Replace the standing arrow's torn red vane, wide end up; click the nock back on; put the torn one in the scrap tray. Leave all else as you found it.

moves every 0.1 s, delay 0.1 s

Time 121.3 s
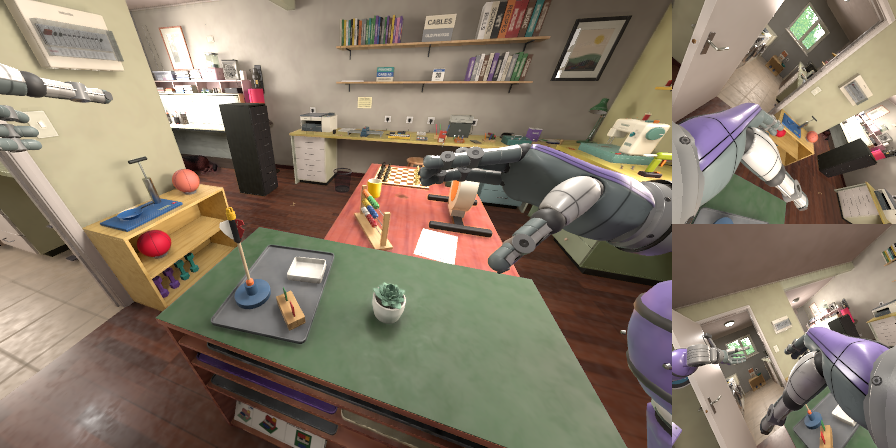C532 R530524295406528483472458586096t515488623i521606624m504606625r487607622e587589250 L414505324503524597597476503096t515512623i521394624m504394625r487393622e386490227

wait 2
Ri501500500r500489501
Ri502500500m501500500r500458494
Rm502500500r502436467
Rm502500500r503448447
Ri501500500r502477457
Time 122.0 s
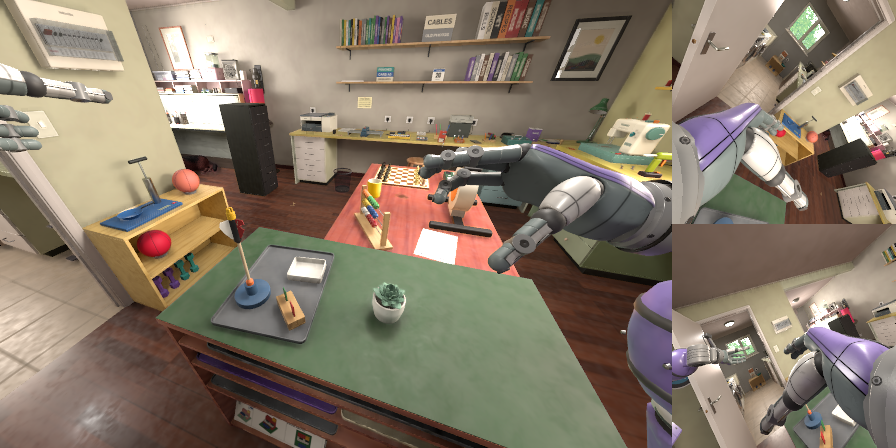C532 R530524295406528483472458586096t515488623i523605624m505606625r488551604e587589250 L414505324503524597597476503096t515512623i521394624m504394625r487393622e386490227

Rr501496478
Rr500499493
Rr500500495
Rr500501496
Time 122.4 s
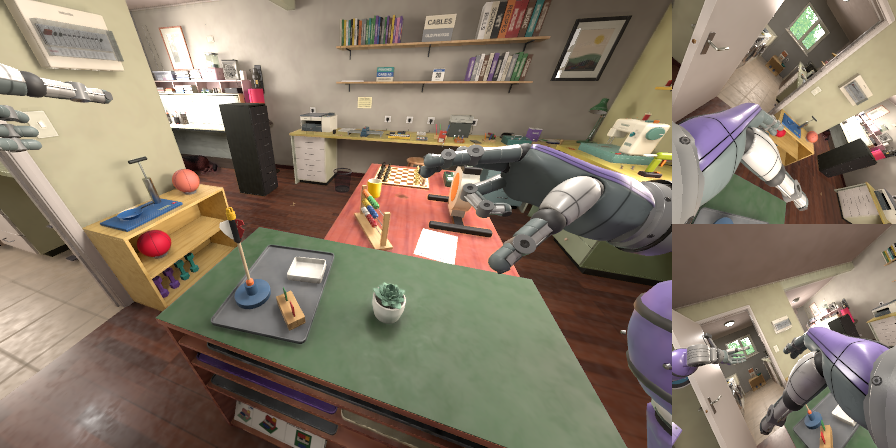C532 R530524295406528483472458586096t515488623i524605624m506606625r490539569e587589250 L414505324503524597597476503096t515512623i521394624m504394625r487393622e386490227

Li501500500r500511501
Li502500500m501500500r500542494
Lm502500500r502564467
Lr503552448
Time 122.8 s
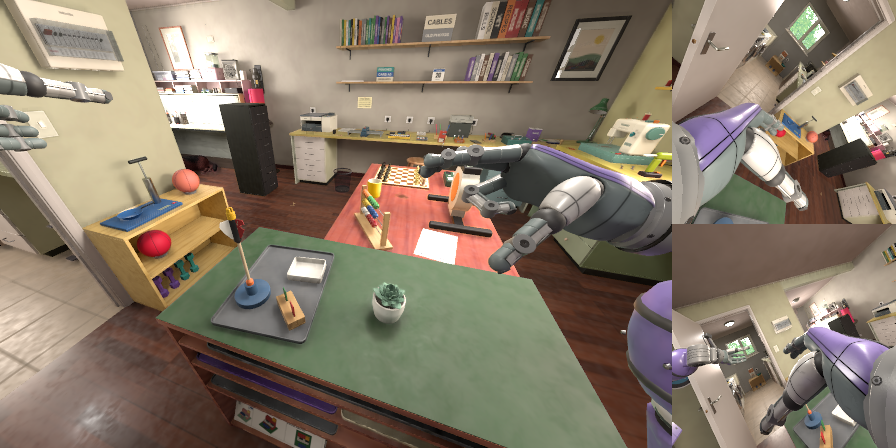C532 R530524295406528483472458586096t515488623i524605624m506606625r490540566e587589250 L414505324503524597597476503096t515512623i522395624m504394625r487421620e386490227

Li501500500r503525455
Lr501503475
Lr500500492
Lr500499496
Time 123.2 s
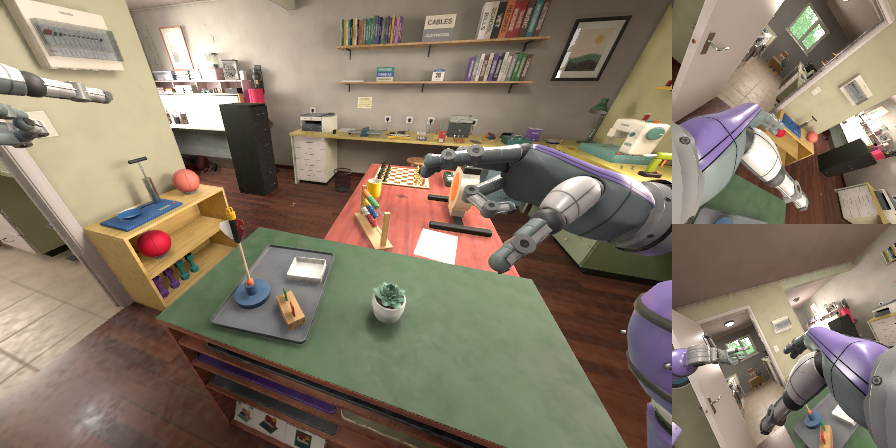C532 R530524295406528483472458586096t515488623i524605624m506606625r490540566e587589250 L414505324503524597597476503096t515512623i524395624m506394625r490460569e386490227

B501502500
B503506500
B506511500
B510517500
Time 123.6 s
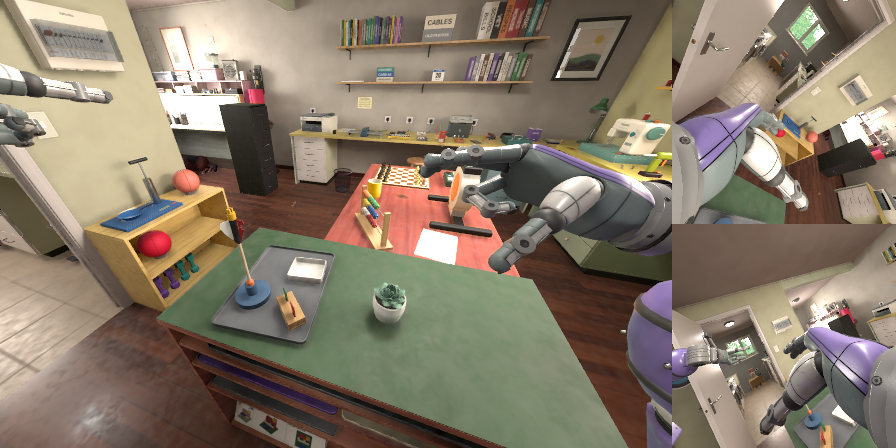C532 R530524295406528483472457586096t515488623i524605624m506606625r490540566e586589251 L414505324503524597597476503096t515512623i524395624m506394625r490460566e385490227

B513522500
B515527500
B517530500
B519533500
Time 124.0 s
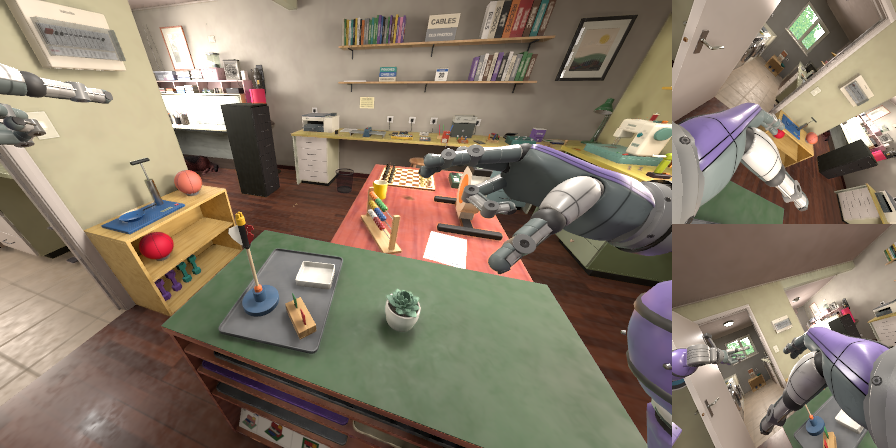C532 R530524295406528483472458586096t515488623i524605624m506606625r490540566e585589252 L414505324503524597597476503096t515512623i524395624m506394625r490460566e384490228

B520535500
B520536500
B521537500
B520536500
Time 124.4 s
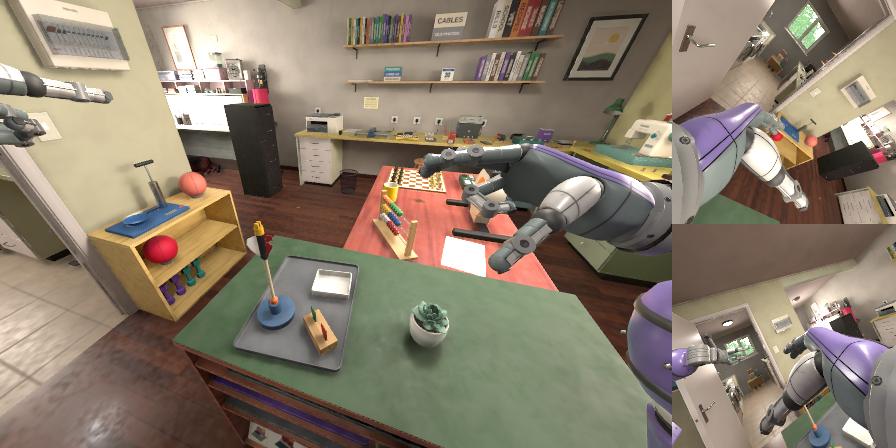C532 R530524295406528483472458586096t515488623i524605624m506606625r490540566e585589252 L414505324503524597597476503096t515512623i524395624m506394625r490460566e384490228

B519534500
B518531500
B516528500
B513523500
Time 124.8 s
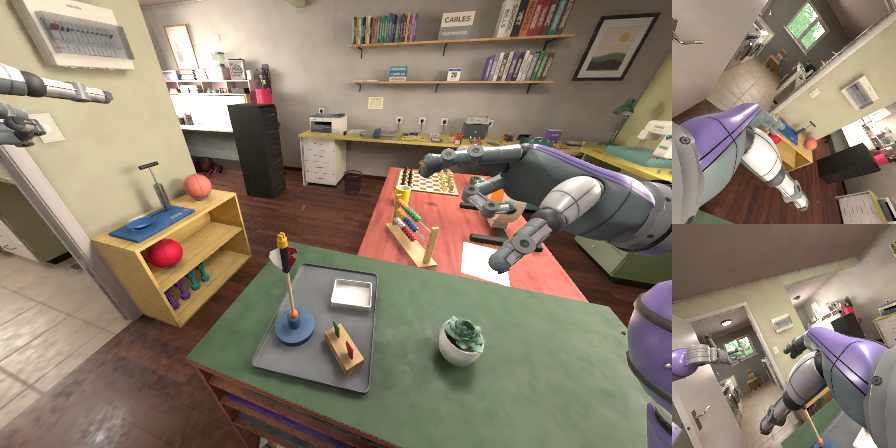C532 R530524295406528483472458586096t515488623i524605624m506606625r490540566e586589251 L414505324503524597597476503096t515512623i524395624m506394625r490460566e385490227

B511519500
B508514500
B504508500
hold
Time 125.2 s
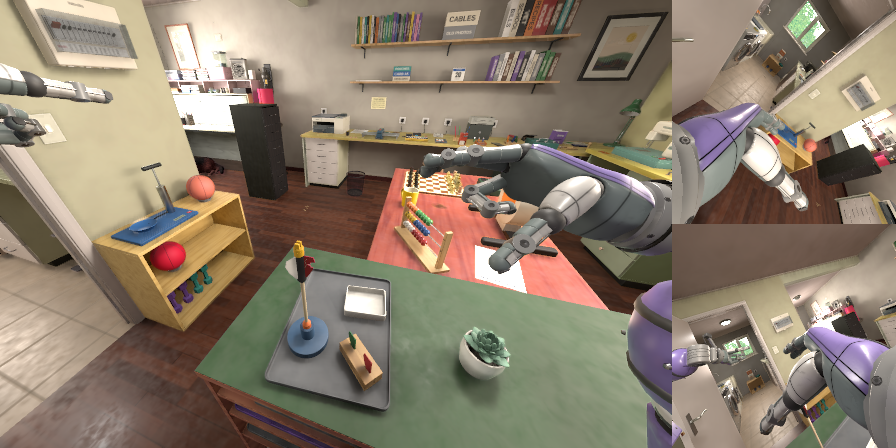C532 R530524295406528483472458586096t515488623i524605624m506606625r490540566e587589250 L414505324503524597597476503096t515512623i524395624m506394625r490460566e386490226

hold
hold
hold
hold
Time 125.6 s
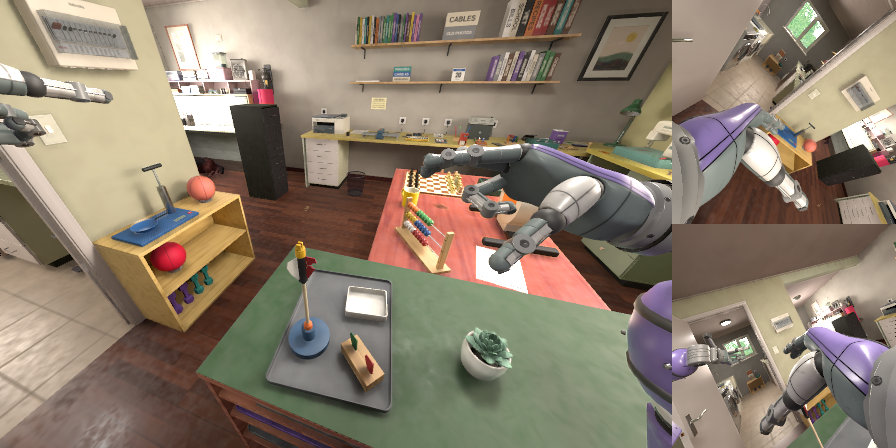C532 R530524295406528483472458586096t515488623i524605624m506606625r490540566e586589250 L414505324503524597597476503096t515512623i524395624m506394625r490460566e385490227

hold
hold
hold
R499499500499500501500
R497497499498499502500
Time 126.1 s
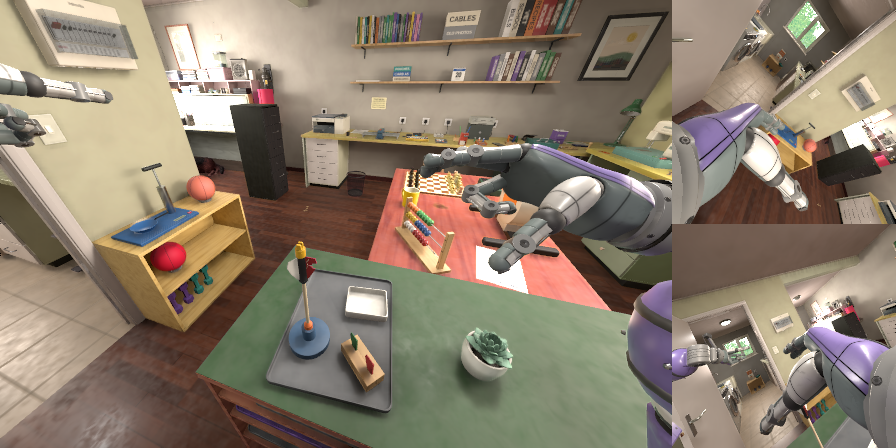C532 R530524295406528483472458586096t515488623i524605624m506606625r490540566e587589250 L414505324503524597597476503096t515512623i524395624m506394625r490460566e386490227

R495495499496498503500
R493492498493497504500e504496502
R491489498490496506500e506494502
R489487497488495508500e505494503
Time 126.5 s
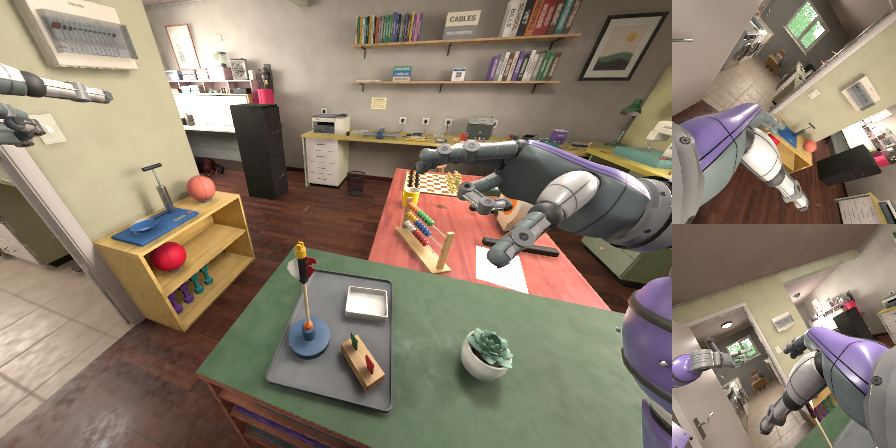C532 R528521294405522478471463588096t515488623i524605624m506606625r490540566e588587251 L414505324503524597597476503096t515512623i524395624m506394625r490460566e386490227

R487485497485495509500e503494505
R486483496483494510500e504493505
R485482496480492511500e505492505
R484482496478491511500e505491506
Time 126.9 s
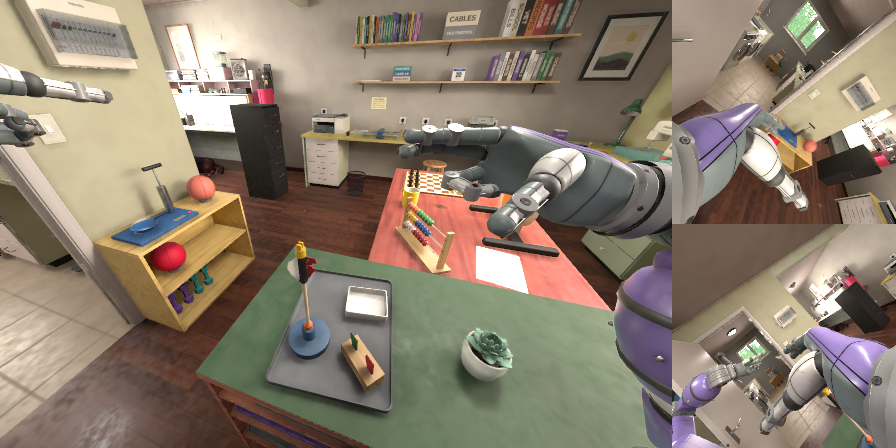C532 R522513292406502467467480592096t515488623i524605624m506606625r490540566e589584254 L414505324503524597597476503096t515512623i524395624m506394625r490460566e386490227

R484482497475490511500e505490506
R483482497471489512500e506489506
R483483499469489512500e507488505
R483483500467488511500e507487506
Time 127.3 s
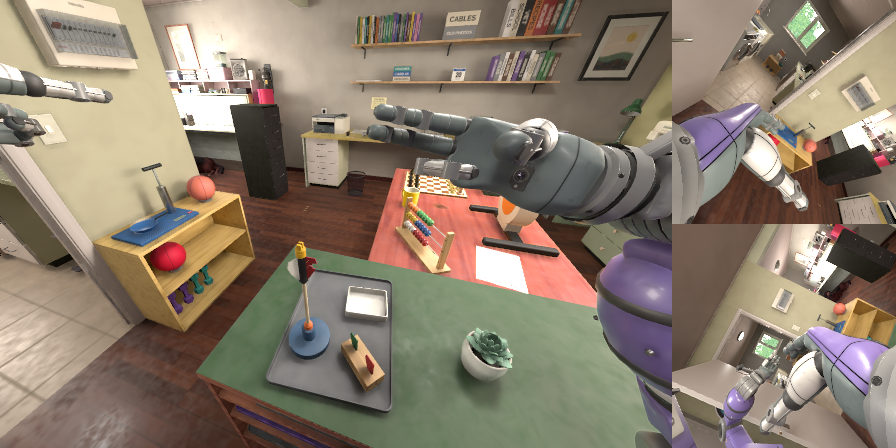C532 R515504291414471458453510588096t515488623i524605624m506606625r490540566e592579256 L414505324503524597597476503096t515512623i524395624m506394625r490460566e386490227

R483484502463487511500e507486506
R484488504461487511500e508486505
R484491506459487511500e509486504
R484494509456486511500e509485504
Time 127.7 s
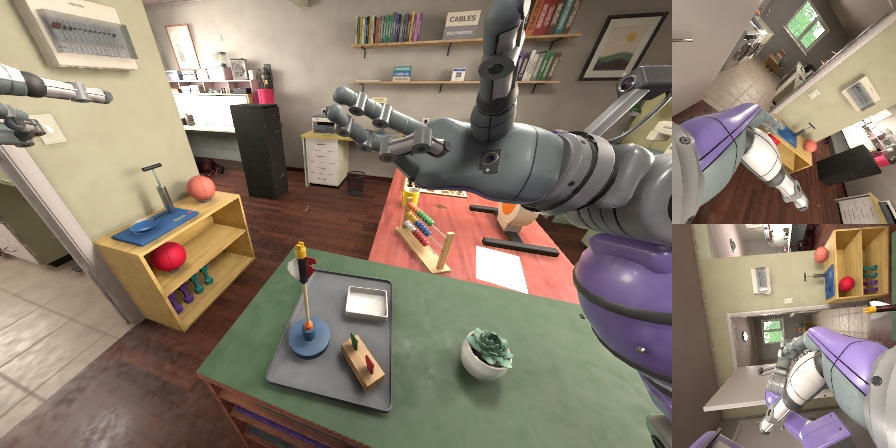C532 R508496292430436468434543561096t515488623i524605624m506606625r490540566e595573259 L414505324503524597597476503096t515512623i524395624m506394625r490460566e386490227

R485498511455485510500e508484503
R486502513454486510500
R487506515453487510500
R488511517452487510500
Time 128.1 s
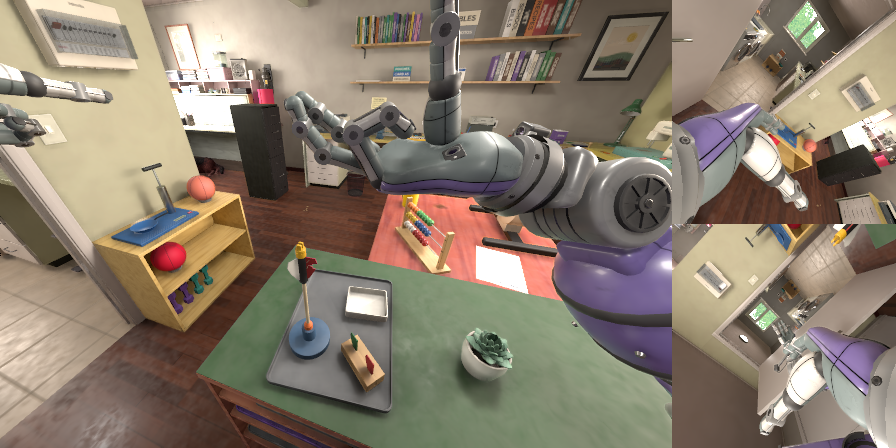C532 R502496299445417507418556510096t515488623i524605624m506606625r490540566e598567260 L414505324503524597597476503096t515512623i524395624m506394625r490460566e386490227

R490514517452487510500
R491518518452488511500
R493521518452490511500
R495523517454491512500
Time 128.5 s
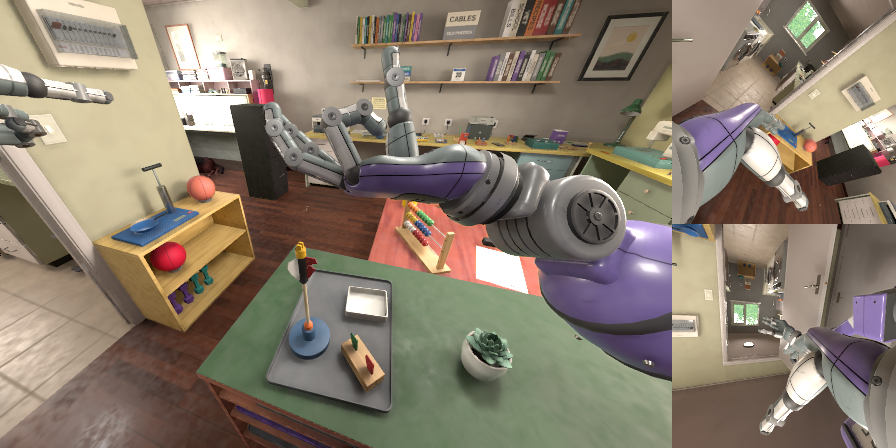C532 R498503308452430553413530461096t515488623i524605624m506606625r490540566e602560261 L414505324503524597597476503096t515512623i524395624m506394625r490460566e386490227

R498524516455492513500
R500525516456493514500
R501525515459495514500e507487498
R503525513461496515500e508484497
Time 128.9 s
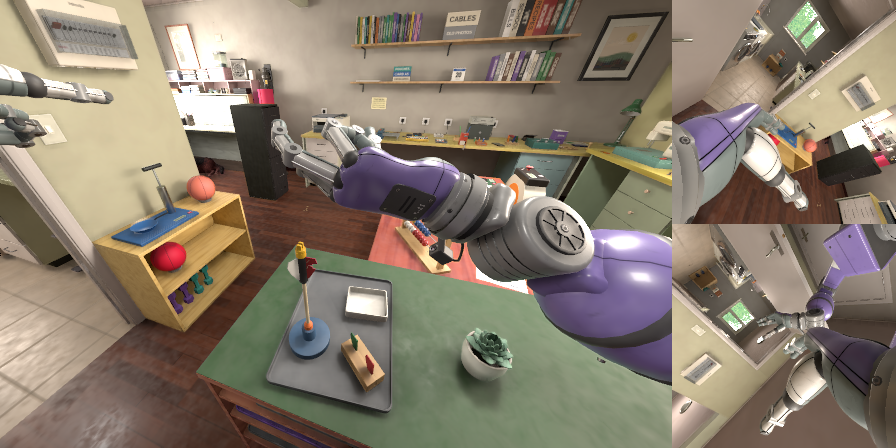C532 R498515317455468583417481447096t515488623i524605624m506606625r490540566e605555260 L414505324503524597597476503096t515512623i524395624m506394625r490460566e386490227

R505523512463497516500e508486496
R506522511466499515500e506489497
R508522511468500515500e506490496
R508520509472500515500e506490496
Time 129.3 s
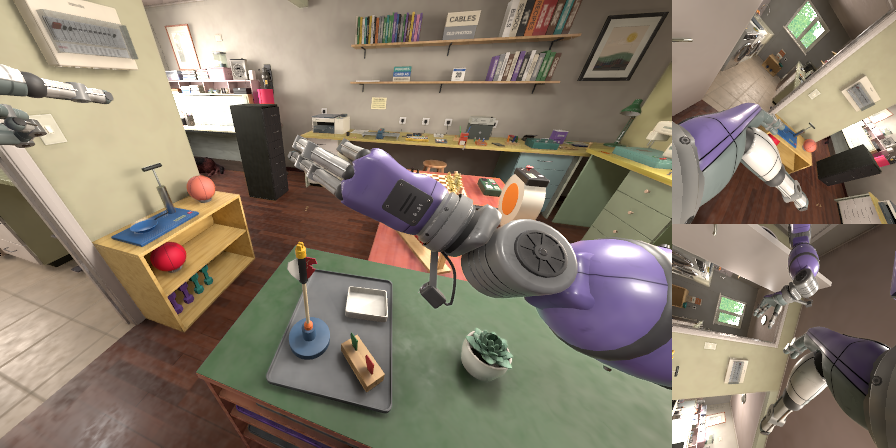C532 R500526322455505589428439467096t515488623i524605624m506606625r490540566e607550258 L414505324503524597597476503096t515512623i524395624m506394625r490460566e386490227

R509518508475501515500e505491496
R509516507478502513500e504493497
R508513506482502511500e504493497
R508511506485502510500e502494498
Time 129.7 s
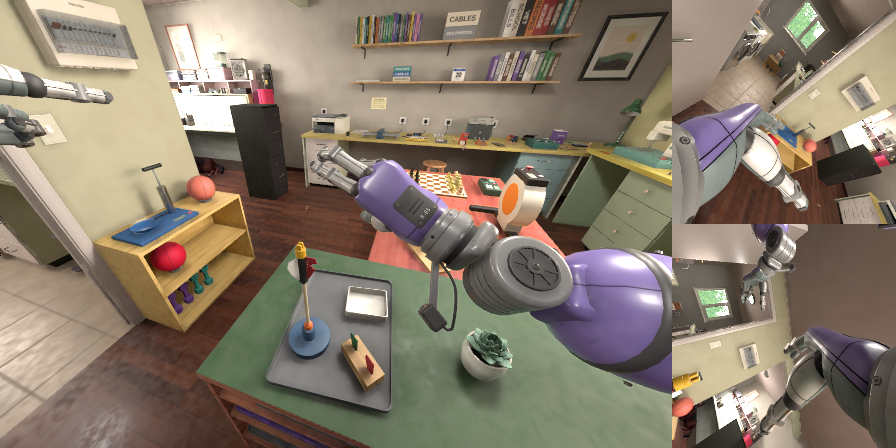C532 R504534325453526584443418494096t515488623i524605624m506606625r490540566e609547257 L414505324503524597597476503096t515512623i524395624m506394625r490460566e386490227

R507509505487502509500e502495498
R506508503490502507500e502497498
R504505502494501505500e501498499
R502503502496501503500
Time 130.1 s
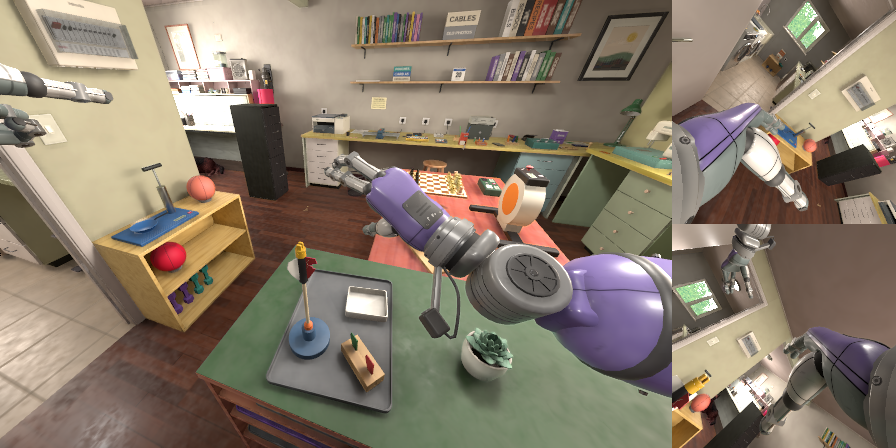C532 R506539327452535580454412511096t515488623i524605624m506606625r490540566e610546256 L414505324503524597597476503096t515512623i524395624m506394625r490460566e386490227

R501501501
hold
hold
R499501500499500501500t500502500i500496501m500498500 L502501500499501501500t500498500i500504501m500502500
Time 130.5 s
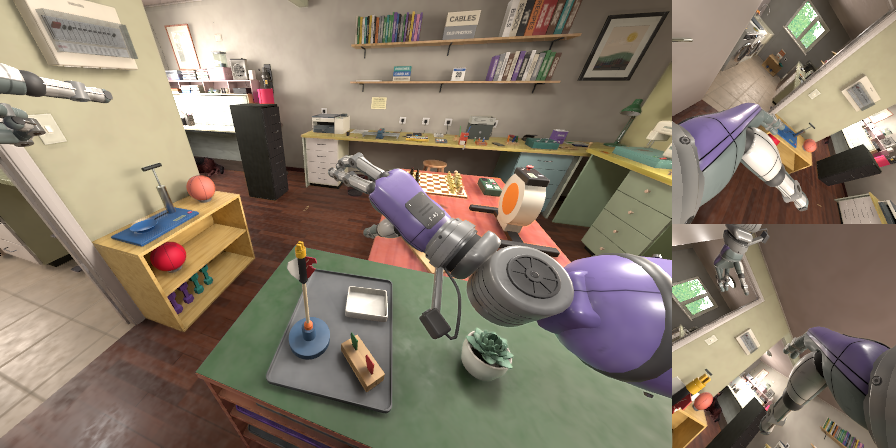C532 R507539327452536580456411513096t515488623i524605624m506606625r490540566e610545256 L414505324503524597597476503096t515512623i524395624m506394625r490460566e386490227

R498503500497501502500t500507501i500490501m500493500 L505503501498503501500t500493501i500510501m500507500
R497506499495502503500t500511501i500486501m500488500 L509506502496505503500t500488501i500514501m500512500
R495509498493502505500t500515501i500488500m500488500 L512508502495507504500t500485501i500512500m500512500
R493511498490502507500t500512500i500489500m500488500 L517510503493510505500t500487500i500511500m500512500
